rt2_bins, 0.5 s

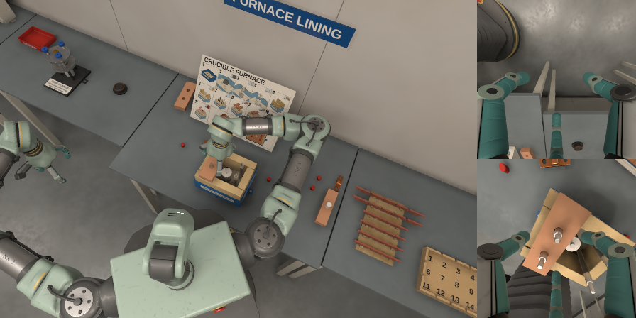R 415 -211 941, 5 6 -100, -70 -71 -8, 91, tips 0 -55 148, 46 25 146, -46 26 146. L 564 358 940, 1 0 -100, 25 97 0, 94, tips 0 55 147, 48 -28 147, -48 -27 147. Base. Camera -66 -64 1953, 41 -20 -89, -33 -94 6

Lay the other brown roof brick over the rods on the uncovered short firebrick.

0 128 128 166 128 128 128 94 128 129 128 127 129 128 128 128 128 128 128 128 128 128 128 85 128 128 128 128 128 128 128 128 128 128 128 128
